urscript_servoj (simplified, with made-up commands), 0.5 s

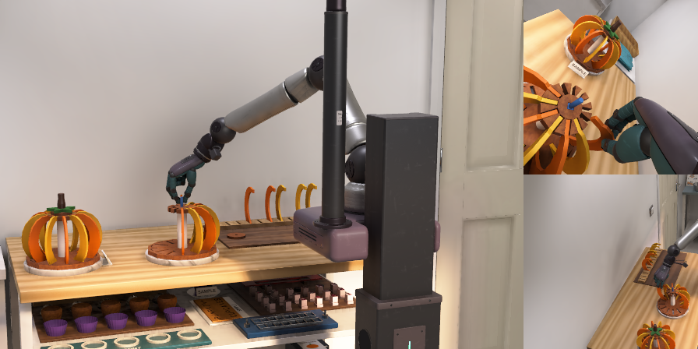R joints 1 51 43 83 -14 23 -50, 585 341 153, 21 -1 -98, 21 98 3, 3, tips 15 39 125, 24 57 126, 6 57 125, -10 41 62, -21 39 56. Torso joints 771. Base. Camera -1805 968 637, 93 -34 -17, -34 -94 0
servoj([0.0164, 0.8917, 0.7486, 1.4401, -0.2498, 0.4069, -0.8786])
rq_move(248)
set_thumb([0.015, 0.039, 0.125])
set_index([0.024, 0.057, 0.126])
set_middle([0.006, 0.057, 0.125])
set_ring([-0.010, 0.041, 0.062])
set_little([-0.021, 0.039, 0.056])
set_torso([0.771])
set_base([0.000, 0.000, 0.0000])

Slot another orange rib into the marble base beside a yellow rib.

servoj([0.0159, 0.8981, 0.7462, 1.4419, -0.2518, 0.3996, -0.8807])
rq_move(255)
set_thumb([0.016, 0.044, 0.123])
set_index([0.023, 0.054, 0.125])
set_middle([0.006, 0.054, 0.125])
